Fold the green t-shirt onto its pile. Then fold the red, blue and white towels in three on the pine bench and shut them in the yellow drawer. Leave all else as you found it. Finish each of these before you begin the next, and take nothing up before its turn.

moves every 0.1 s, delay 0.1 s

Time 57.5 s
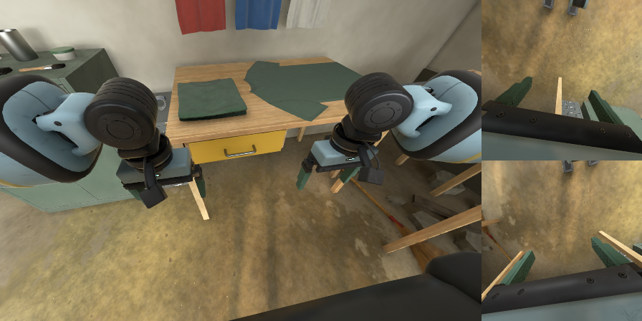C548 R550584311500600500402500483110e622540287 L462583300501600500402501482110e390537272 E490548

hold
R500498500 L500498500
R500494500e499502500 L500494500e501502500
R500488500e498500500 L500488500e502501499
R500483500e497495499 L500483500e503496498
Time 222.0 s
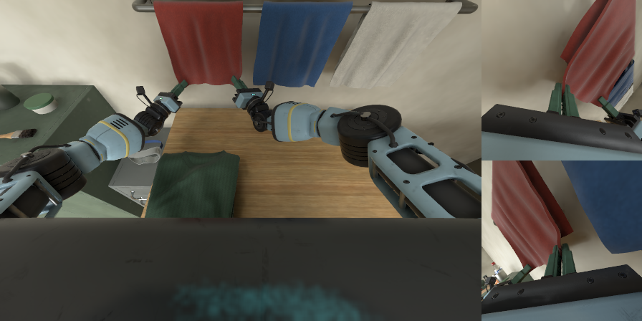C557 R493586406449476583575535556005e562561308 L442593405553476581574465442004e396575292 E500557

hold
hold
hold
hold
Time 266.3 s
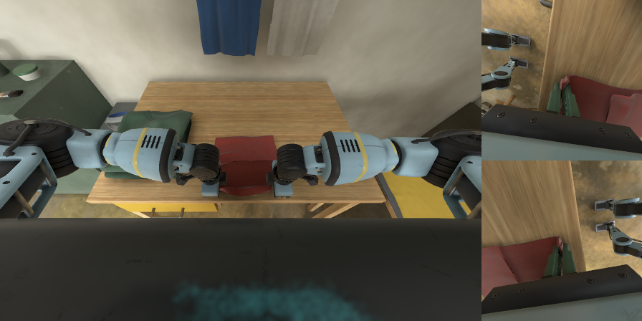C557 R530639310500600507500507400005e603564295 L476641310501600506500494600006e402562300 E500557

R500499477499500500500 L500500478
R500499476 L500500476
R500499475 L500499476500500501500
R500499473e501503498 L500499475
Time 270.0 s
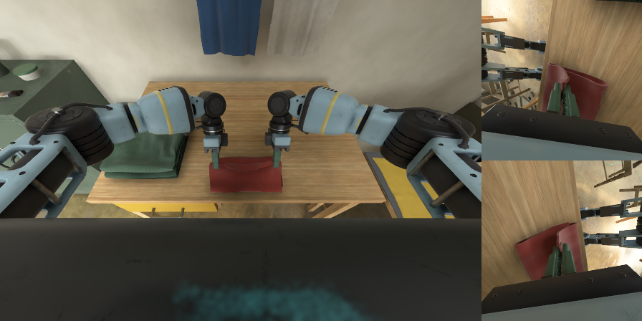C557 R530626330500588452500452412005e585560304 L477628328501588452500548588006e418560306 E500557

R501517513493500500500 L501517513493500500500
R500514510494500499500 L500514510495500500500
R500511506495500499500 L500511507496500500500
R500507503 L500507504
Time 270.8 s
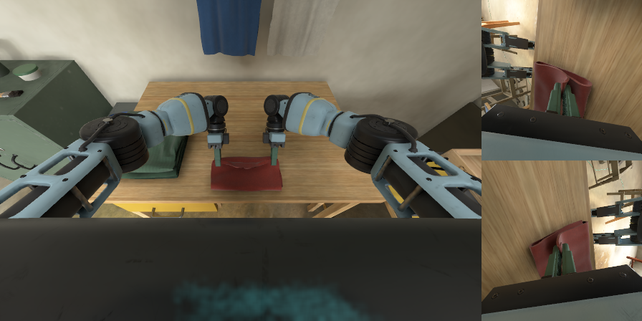C557 R530634336500581442500442419005e569566306 L477636334501581442500558581006e434566306 E500557

hold
R500500500
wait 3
R501500503 L499500503
R502499506500500500522 L499500506499500500520
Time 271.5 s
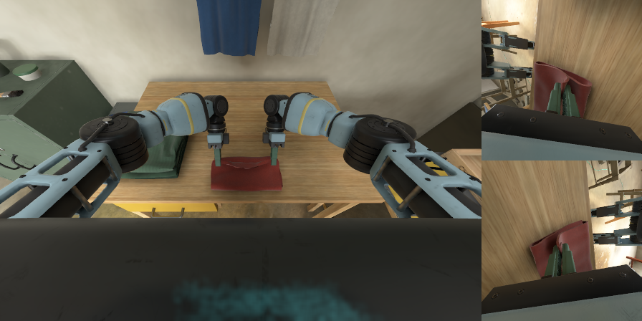C557 R530634336500581441500441419005e569566306 L476636334501581442500558581006e434566306 E500557

R501498507 L499499507
R501498506 L499499505500500500500
R500498504 L499498504
R501498503 L499497504
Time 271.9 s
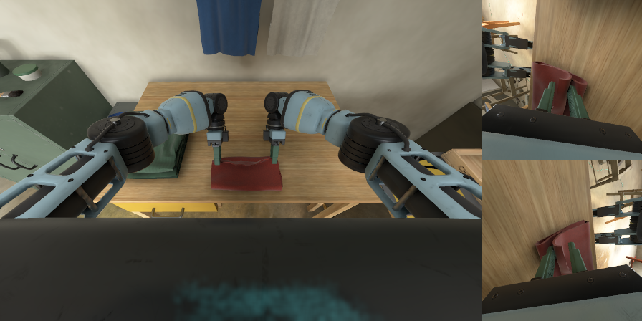C557 R531633339500581441500441419027e565566306 L476635337501581441500559581026e438566306 E500557

R501498504502500500500 L500497505502500501500
R500498505504500500500 L500498505504500501500
R500498507506500500500 L500498506505500500500
R500499508507500500500 L500499508506500500500
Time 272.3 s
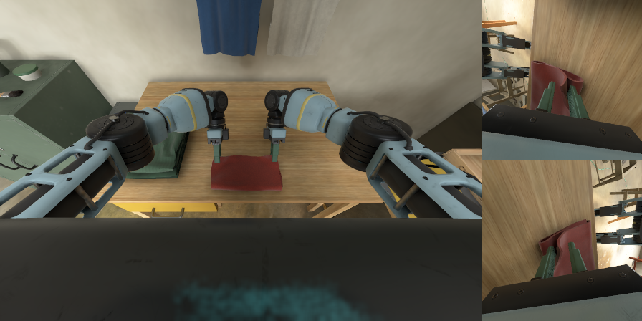C557 R531633340500583444500444417027e566565306 L476634339500583444499556583026e438565306 E500557

R500499510508499500500 L500500510508500500500
R500500511510500500500 L500500511510500500500
R500500513511500500500e512491501 L499500512511500500500
R500501514511500500500 L500501513512500500500
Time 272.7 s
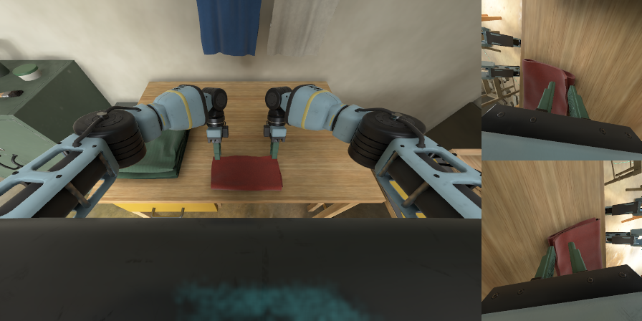C557 R531632345500590456500456410027e570563307 L476634343500590455499545590026e434563307 E500557

R500500515511500500500 L500501514512500500500e490491502
R499501514511500501500 L500500515511500500500e492491502
R500500514512500501500 L500500514511500500500
R501500514512500500500 L500500513511500500500
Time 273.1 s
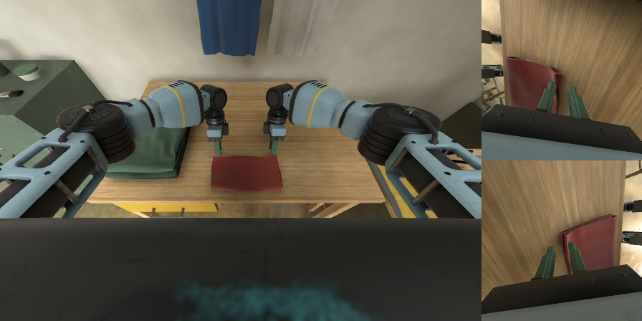C557 R531633351500596471500471404027e574560307 L476634349500596471499529596026e429559308 E500557

R499495514512500500500 L500495513512500500500
R499492512512500500500 L499492511512500500500
R500486510512500500500 L500486510512500500500
R500480510512500500500 L500481511513500500500
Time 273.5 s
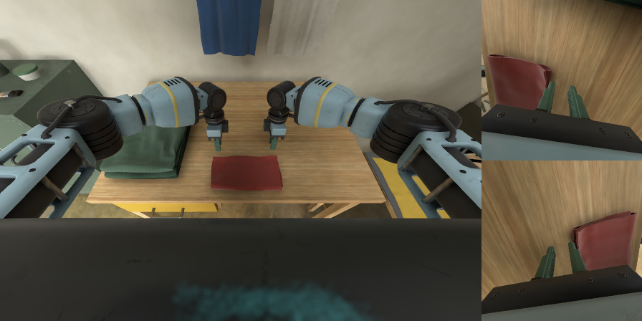C557 R531630356501599489500489401027e579558306 L476632354500599489500511599026e424557308 E500557

R500476510512499501500 L500478510512500500500
R500477509511499501500e513483499 L500477509511500500500
R500485506507500500500 L500485505507500500500
hold
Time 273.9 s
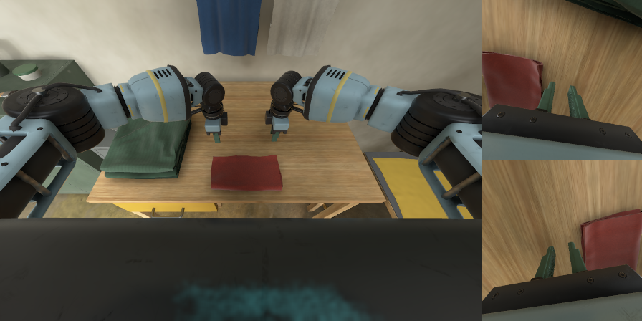C557 R531621361500600506501506400027e585552306 L476622359500600506500494600026e418551308 E500557

hold
L500500501
B501500500
B507500500
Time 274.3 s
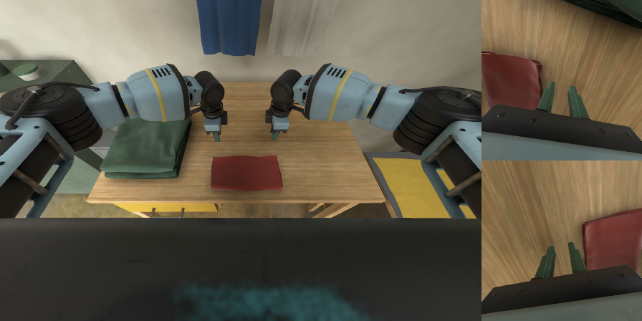C557 R531620361500600507501507400027e586550306 L476622359500600507500493600026e417550307 E500557

B519500500
B533500500
B546500500
B555500500
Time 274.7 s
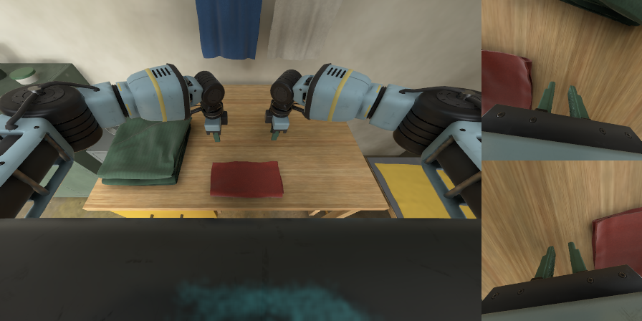C557 R531620361500600507501507400027e586550304 L476622359500600507500493600026e417550306 E500557

B560500500
B562500500
B561500500
B556500500
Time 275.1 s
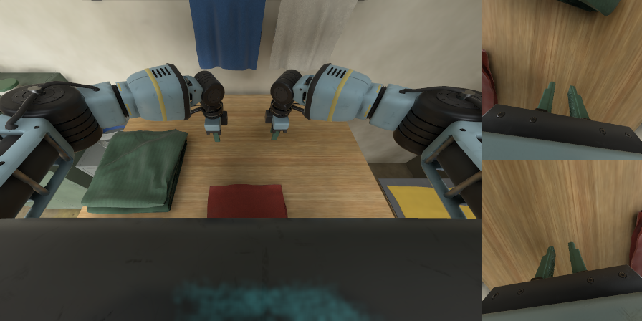C557 R531620361500600507501507400027e586550303 L476622359500600507500493600026e417550304 E500557

B548500500
B538500500
B525500500
B511500500
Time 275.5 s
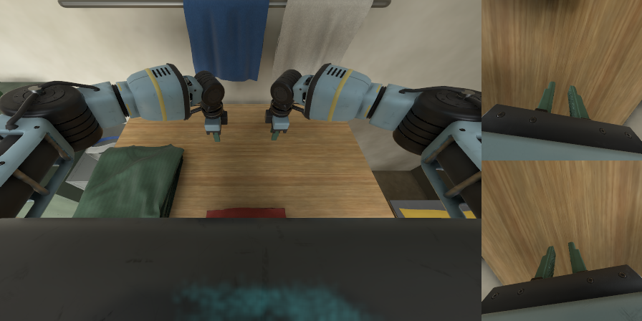C557 R531621360500600506501506400027e586550304 L476622359500600506500494600026e417550305 E500557

hold
hold
hold
hold
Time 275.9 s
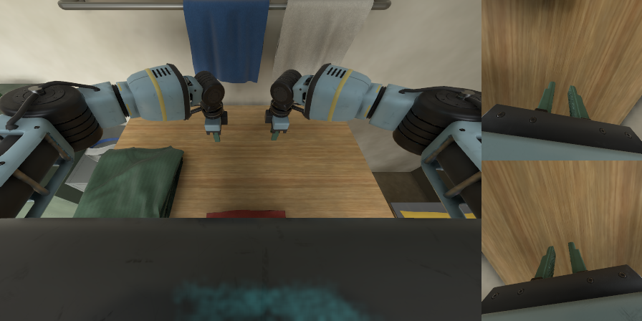C557 R531620361500600507501507400027e586550307 L476622359500600507500493600026e417550308 E500557

hold
hold
hold
hold
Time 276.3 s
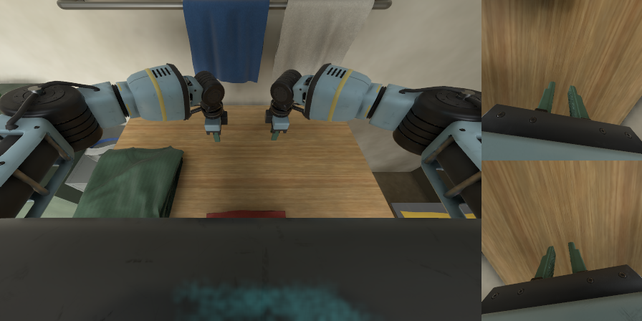C557 R531620361500600507501507400027e586550306 L476622359500600507500493600026e417550308 E500557

hold
R501501502501499500540 L498501502501501500540
R502501504503498499540 L496501504502502501540
R504502506505497498540 L492501507505503502540
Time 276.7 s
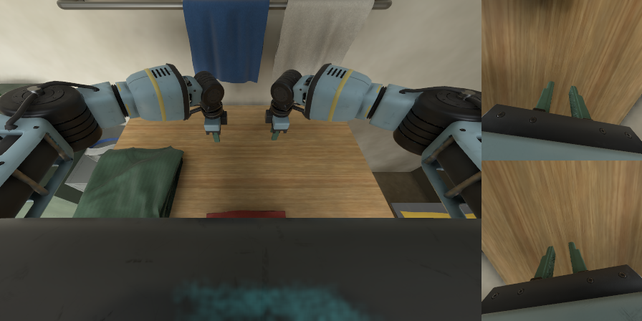C557 R531621361500600508501508400035e586550306 L475622359500600508501492600037e417550307 E500557

R506503509507496497528 L489501510507505503500
R508503511510494497500 L485501513510507504500
R509502513512491496500 L482500515512509505500
R510501514514490495500 L480498517513510506500
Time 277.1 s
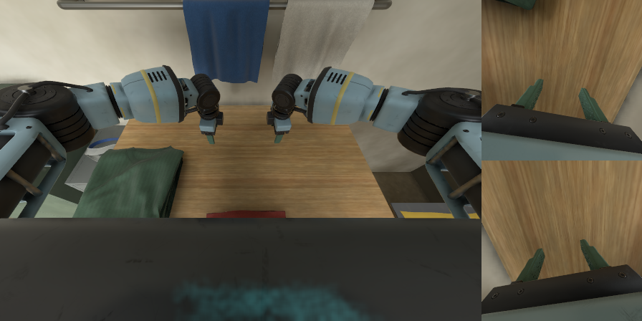C557 R534622365504598520509520402070e588550305 L470623364496598520510481598070e414549307 E500557

R509500515515490495500 L480496518514510506500
R507499514515491495500 L481495518515511506500
R506496513515491495500 L482493517515511506500
R505495513516490494500 L483492516515511506500
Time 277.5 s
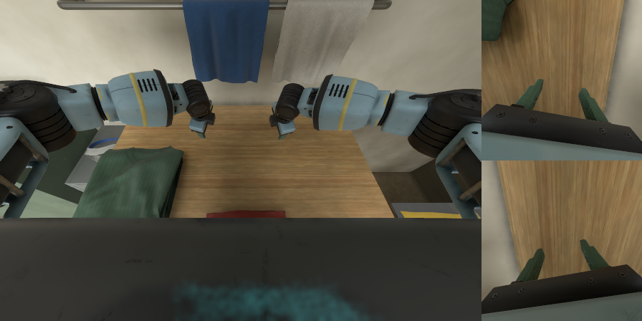C557 R538622372507591542525539411070e592550304 L462621372492591541527463589070e408547305 E500557

R504494513516490494500 L485490516515510506500e486493495
R503493512515490495500 L487490516515510506500e488493495
R502491513515490495500 L488489516515511506500
R500490513515490495500 L489488516514511506500
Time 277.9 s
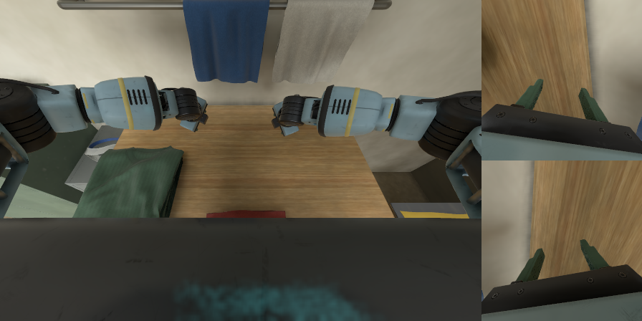C557 R540619377506578562541555427070e595550303 L455617379492579561544447573070e402545303 E500557

R499491512515490495500e505500498 L491488515514511506500
R498489513515490495500 L492487516515510506500
R497487513516490495500 L494487515515511506500
R496488513516490495500 L495486514515511506500
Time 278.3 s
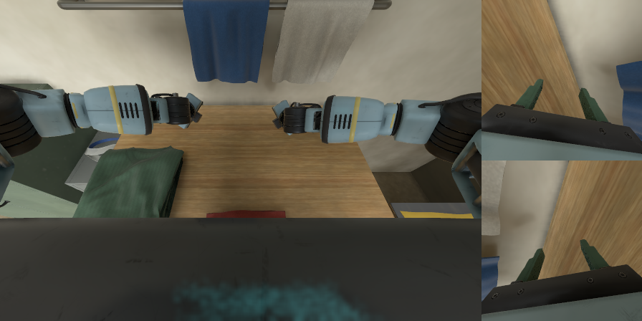C557 R539614383501562579555565448070e597550302 L452611386497563578560439552070e397545301 E500557

R495487513515490495500 L496487514515511506500
R494486514515490495500 L496487514515510505500
R493487513515491495500 L498487514515510505500
R492487513515491495500 L499488512515511506500
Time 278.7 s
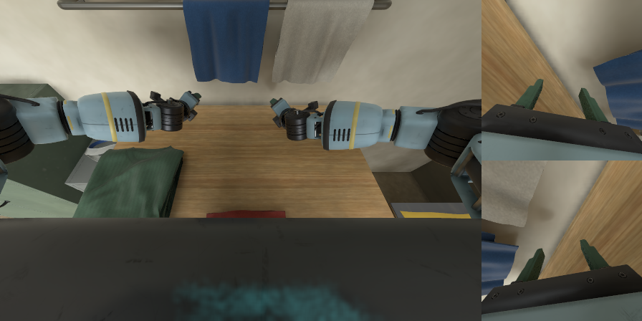C557 R537608389493542590566570473070e598552301 L450605392506544589571436527070e393547298 E500557

R491486513516490495500 L500488512515511506500
R490487512516490495500e497507500 L502488511515511506500
R490487512515490494500 L502488510515511506500
R489487511515490494500 L503489508515511506500
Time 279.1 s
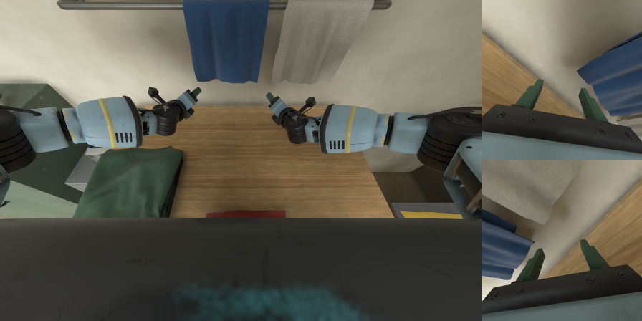C557 R533602394482522596574567498070e598556300 L450600396518525595580440501070e390551296 E500557

R489488509515490495500 L503489507515511506500e498513496
R489489508516490495500 L504490506515511506500e499514497
R489488507516490495500 L505490504516511505500e500515496
R488491504515490495500 L505493502515511505500
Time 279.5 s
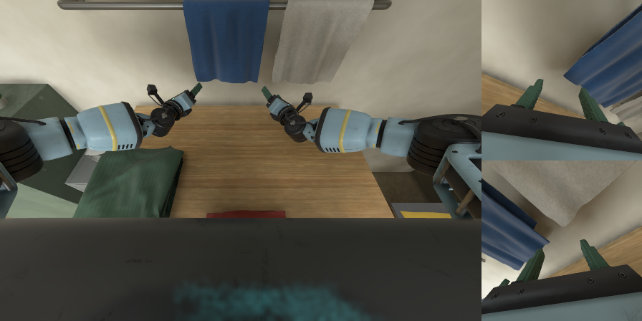C557 R529597398469502595578558524070e596560300 L452596399531507595583450476070e389557294 E500557

R488488504515490495500 L505492500515511506500
R488492501515490495500 L505495498515510506500
R489493499514491495500 L505495496514510506500
R491495496511493496500 L505495495511508505500
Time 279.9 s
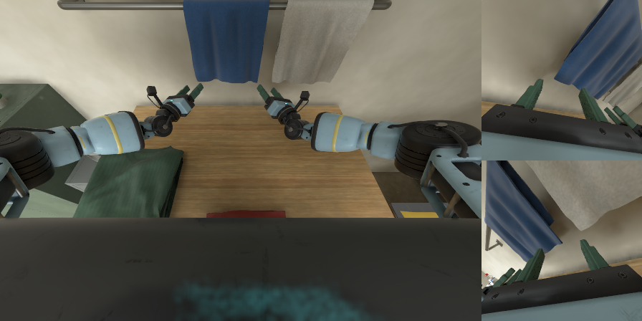C557 R524593400455484588576544547070e592564301 L453594399546490588581464454070e390563293 E500557

R493495496509494497500 L503497495509506503500
R495497496506496498500 L502498495506505502500
R497499498504498499500 L501499497503503502500
L500498499502501501500
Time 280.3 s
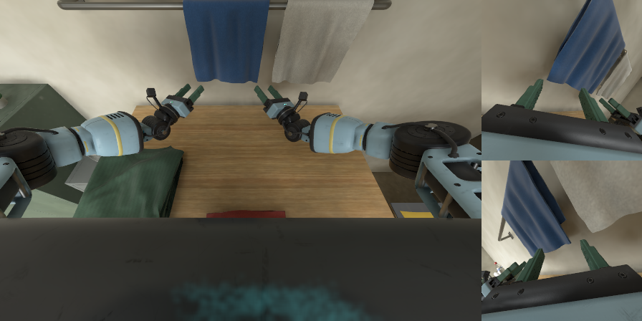C557 R521591398448476582574535557070e590565301 L455593397554483582578474443070e391563294 E500557

hold
R501499500
hold
R500499501
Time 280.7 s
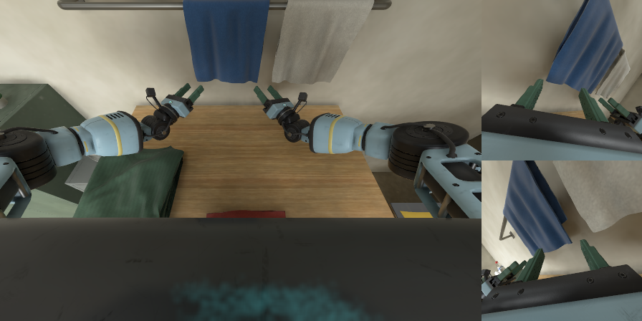C557 R521591398448476582574535557070e590565301 L455592397554482582578475443070e391563294 E500557

R497500503 L500499503
R493500506 L501498507
R490500510 L502497511
R488499513 L503496514
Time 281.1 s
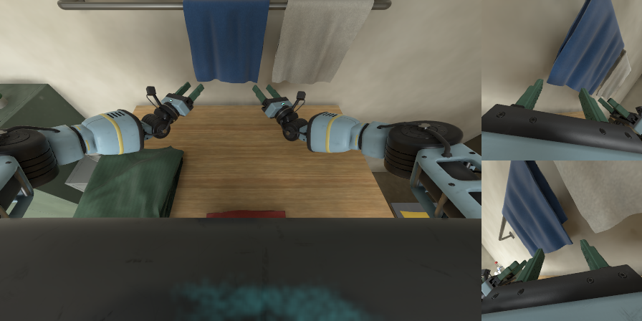C557 R519591400448476582574535557070e588565302 L455592399554482582578475443070e392563294 E500557

R488499514 L503495515500500499500
R489499514 L504496515500500498500
R490497514 L506496515500499497500
R491496514 L509496514500499497500
